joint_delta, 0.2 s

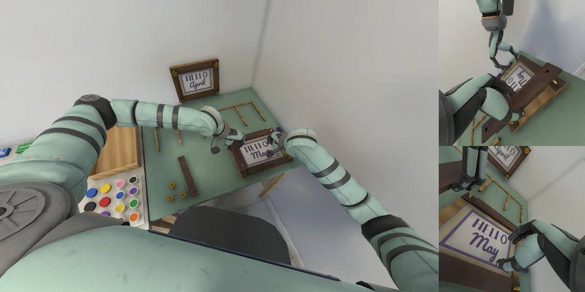R joints 30 33 -37 113 50 -95 68, 463 -123 89, 0 0 -100, 97 24 0, 44, tips 13 11 104, 18 67 105, 3 68 106. L joints 66 47 -78 111 69 -53 40, 424 29 108, 0 0 -100, -51 86 0, 27, tips 13 -19 104, 17 -59 105, 4 -59 104. Torso joints 300. Base. Head 12 53. Camera 100 15 615, 52 12 -84, 21 -98 -1

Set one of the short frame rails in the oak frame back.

R500500500500500500500501t500500500i500500500m500500500 L500500500500500500500485t502484496i501510498m500504499 B500500500 E500500
